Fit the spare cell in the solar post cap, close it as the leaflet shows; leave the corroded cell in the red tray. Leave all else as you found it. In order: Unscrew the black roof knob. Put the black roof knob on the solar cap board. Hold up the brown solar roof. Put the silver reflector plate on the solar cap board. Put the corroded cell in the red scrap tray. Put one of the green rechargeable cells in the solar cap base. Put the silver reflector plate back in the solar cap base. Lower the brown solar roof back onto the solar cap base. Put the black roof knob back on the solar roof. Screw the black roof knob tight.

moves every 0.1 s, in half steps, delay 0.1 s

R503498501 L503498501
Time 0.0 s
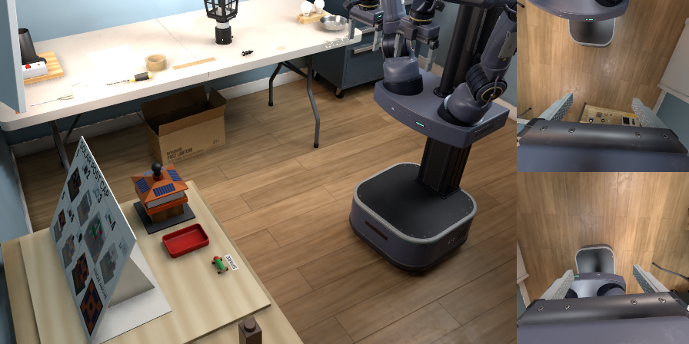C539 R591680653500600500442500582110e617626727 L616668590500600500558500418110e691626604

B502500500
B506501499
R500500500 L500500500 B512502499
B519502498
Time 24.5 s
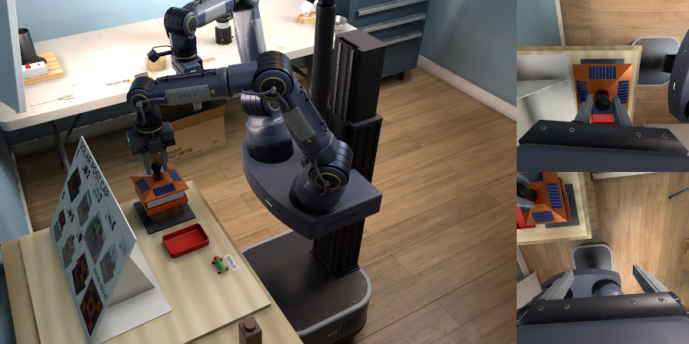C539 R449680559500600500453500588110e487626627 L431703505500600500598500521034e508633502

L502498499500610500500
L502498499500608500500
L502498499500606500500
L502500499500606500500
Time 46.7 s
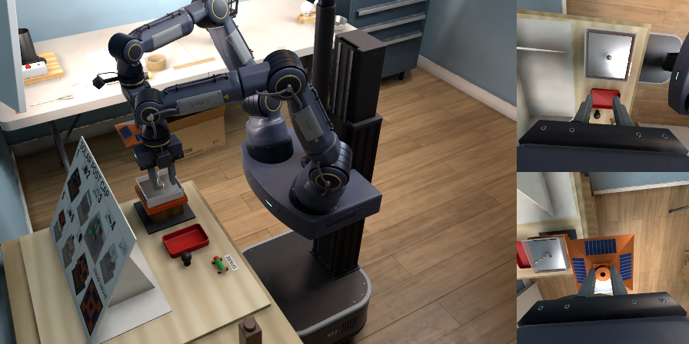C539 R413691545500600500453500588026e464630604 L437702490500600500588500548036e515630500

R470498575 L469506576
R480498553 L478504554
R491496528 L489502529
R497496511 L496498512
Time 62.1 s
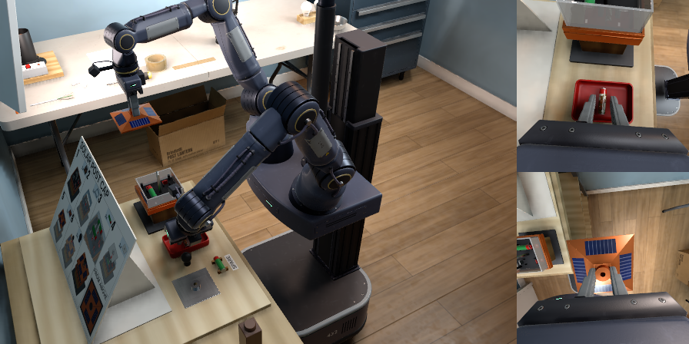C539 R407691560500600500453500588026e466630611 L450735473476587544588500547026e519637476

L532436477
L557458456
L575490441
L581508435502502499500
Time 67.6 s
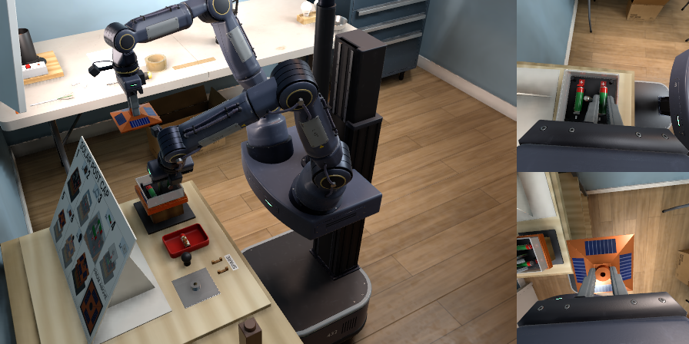C539 R407691560500600500453500588026e466630611 L436716508476587544588500547013e520631489

L504508499
L504510499
L502510499
L502510499
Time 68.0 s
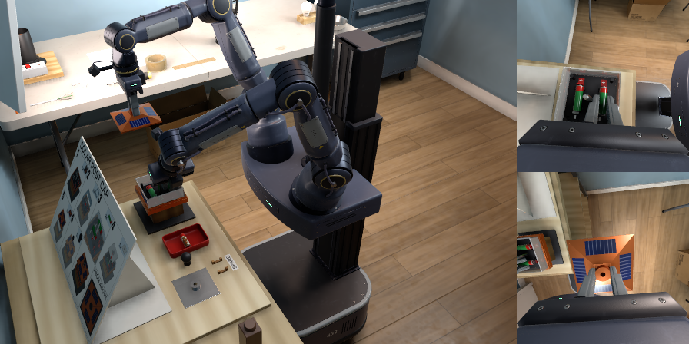C539 R407691560500600500453500588026e466630611 L436719507476587544588500548013e519631489

L503510501
L503506501
hold
hold
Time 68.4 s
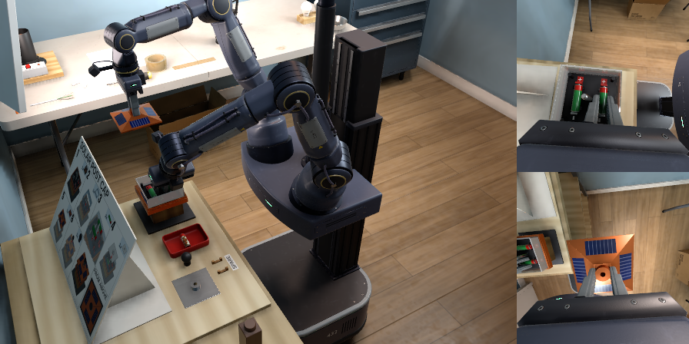C539 R407691560500600500453500588026e466630611 L436721507476587544588500548013e518631488

hold
L502500499500500500510
L502500499500500500504
hold
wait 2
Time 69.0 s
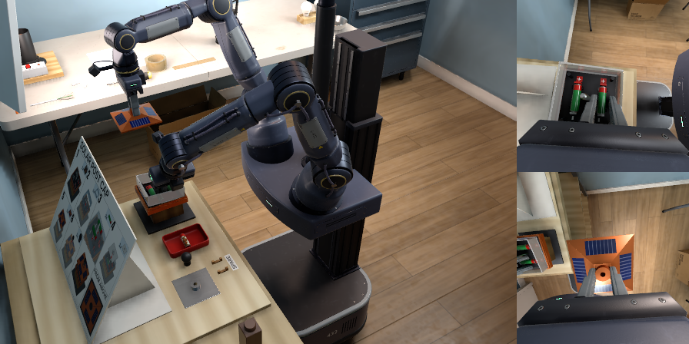C539 R407691560500600500453500588026e466630611 L436721507476587544588500548022e518631488

hold
L503490497
L508476491
L511462484
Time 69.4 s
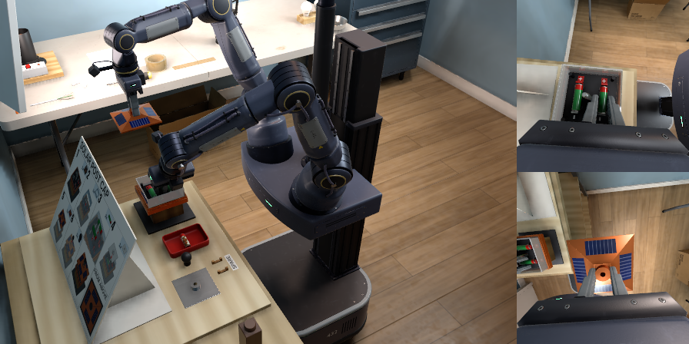C539 R407691560500600500453500588026e466630611 L436718506476587544588500548017e520631488

L514456478
L518454471
L519460462497500499500
L523470444492500496500
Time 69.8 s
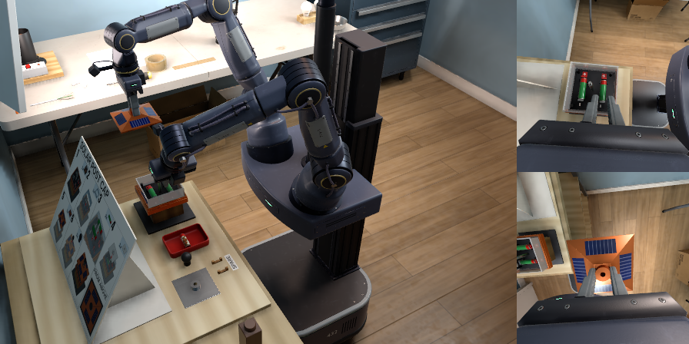C539 R407691560500600500453500588026e466630611 L439710501476587543588500548017e524630488

L527486423487500494500
L533498409484500491500
L535502402482500489500
L533502398482500489500
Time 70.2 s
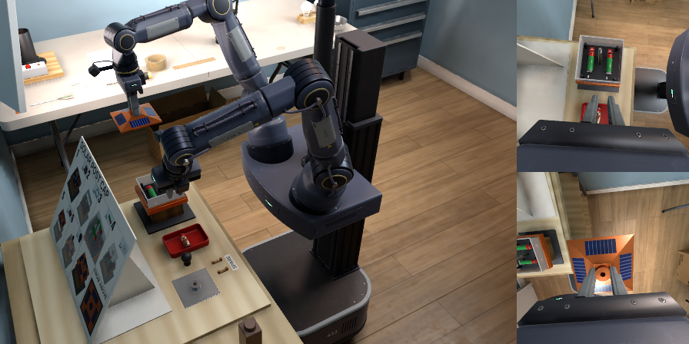C539 R407691560500600500453500588026e466630611 L445708483481592535588500548017e528629486

L533506398482502489500
L535514402480500490519
L533526403480500490500
L532538407480500490500
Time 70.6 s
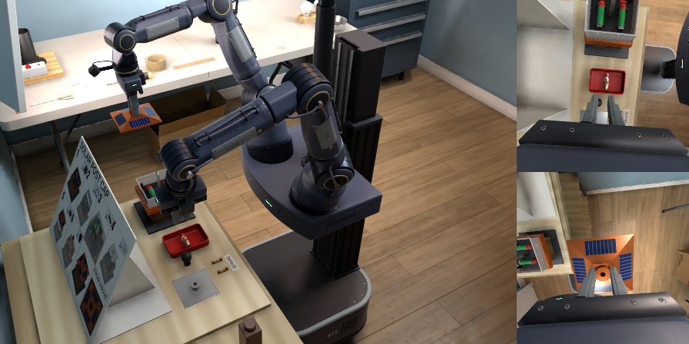C539 R407691560500600500453500588026e466630611 L452710461488597521588500548017e527630484

L531552416480500490500
L527562423480500490500
L523566435482500489500
L518558452485500492500
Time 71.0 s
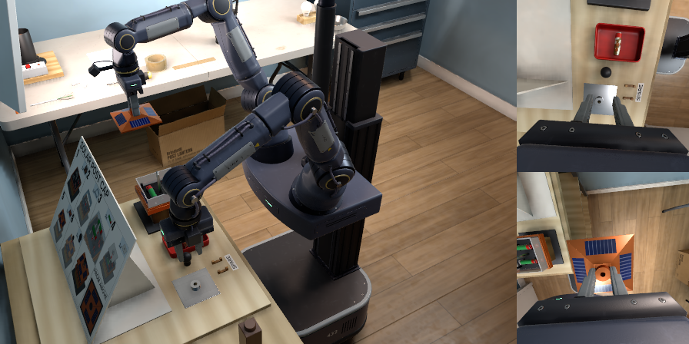C539 R407691560500600500453500588026e466630611 L459724441498600505588500548036e520635479

L513542468488500496500
L509524482
L504508494
hold
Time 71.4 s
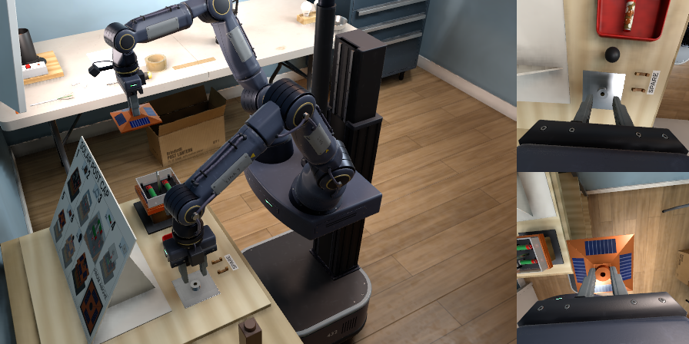C539 R407691560500600500453500588026e466630611 L461731436500600500588500548036e517636478

hold
hold
hold
L500516500
L500532500
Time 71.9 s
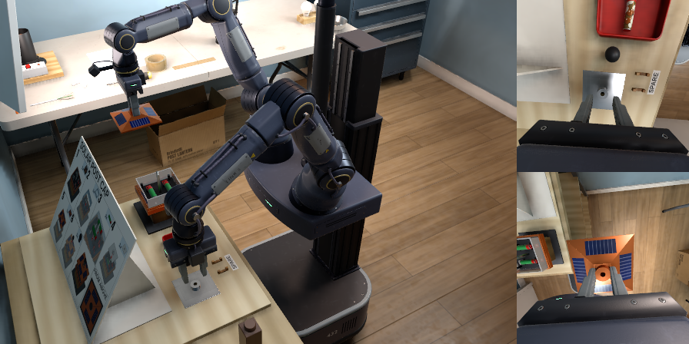C539 R407691560500600500453500588026e466630611 L460731436499600500588500548036e517636478

L500536500
L502530499
L503520501
L503510501500500500493
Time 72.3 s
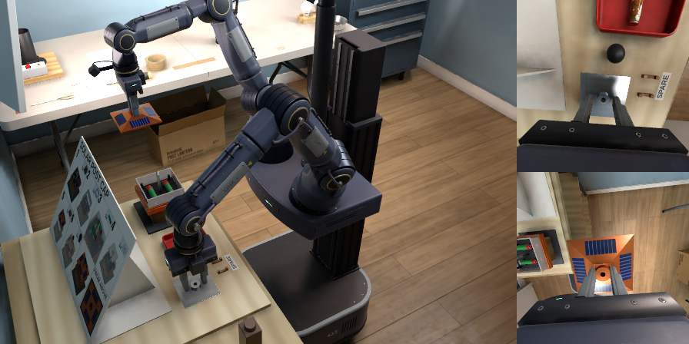C539 R407691560500600500453500588026e466630611 L460738436500600500588500548036e514639477

L500504500
hold
L501500502500500500493
hold
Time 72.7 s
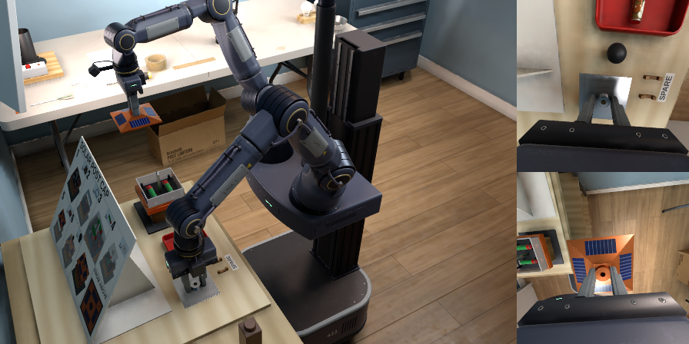C539 R407691560500600500453500588026e466630611 L460740436500600500588500547023e513639476

L503498501498500501493
hold
L503498501500500500493
L501498502500500500504
hold
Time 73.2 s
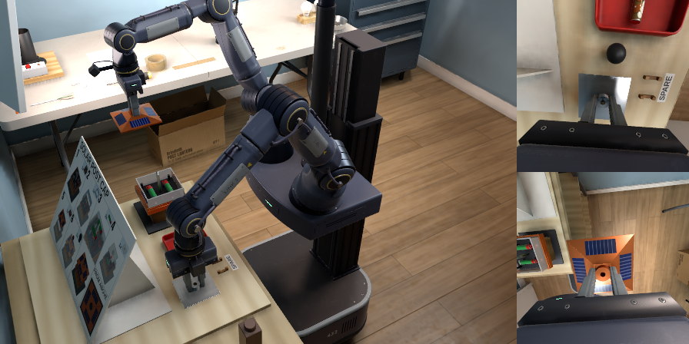C539 R407691560500600500453500588026e466630611 L460740436500600500588500548021e514639477

hold
hold
L502482499
L503460501
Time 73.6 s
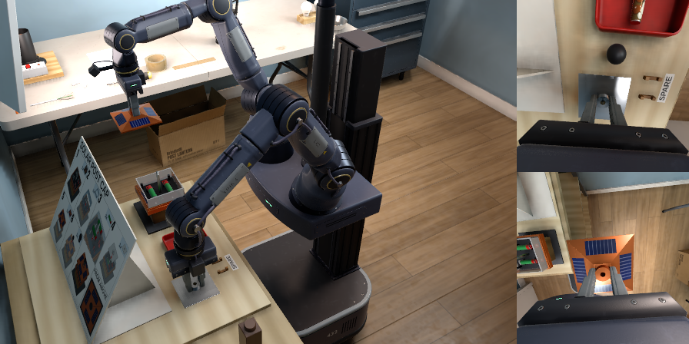C539 R407691560500600500453500588026e466630611 L460739436500600500588500548021e513639477

L497432509
L492414522
L488404534
L485408543
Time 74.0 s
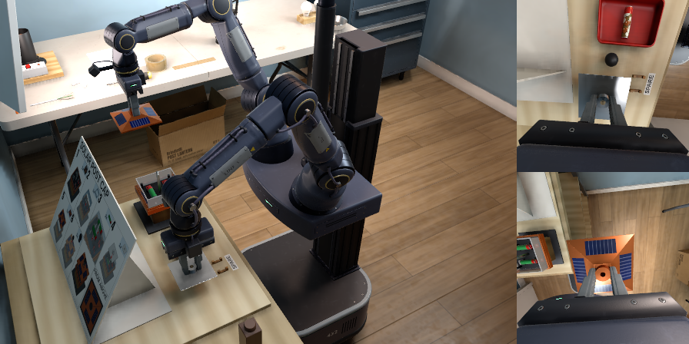C539 R407691560500600500453500588026e466630611 L458721440499600499588501547021e520634482

L479408551
L477414558
L472422568
L468438580
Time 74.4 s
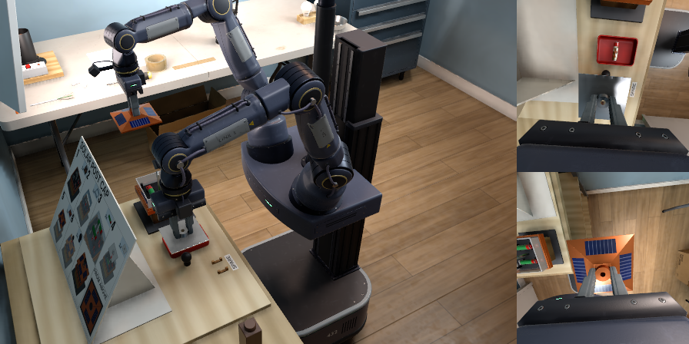C539 R407691560500600500453500588026e466630611 L454704451499600499588501548021e523631486

L463460591
L460480596
L459494598
L459504598
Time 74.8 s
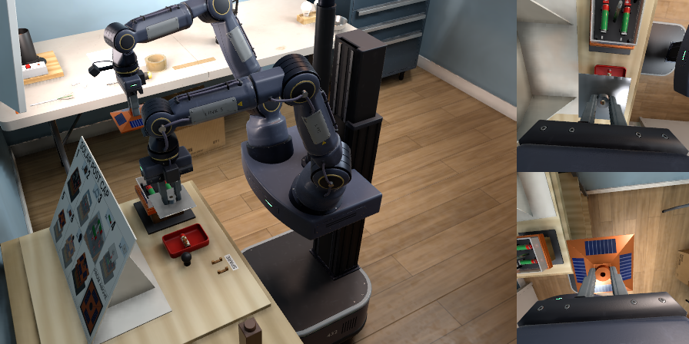C539 R407691560500600500453500588026e466630611 L445697471500600499588500548021e521629493

L459508598
L460508596
L463508591
L465508584
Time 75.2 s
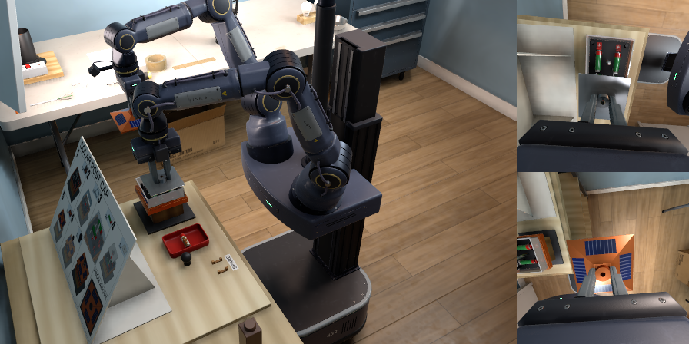C539 R407691560500600500453500588026e466630611 L436699492500600499588500548021e514630500

L474506566
L485502543
L494500521
hold
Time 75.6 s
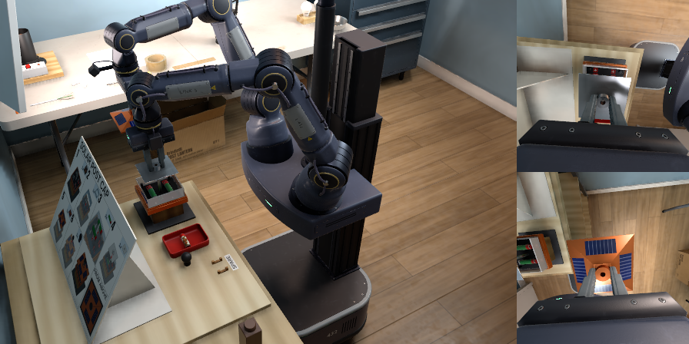C539 R407691560500600500453500588026e466630611 L430700505500600499588500548021e509632506

hold
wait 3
L503498497
hold
hold
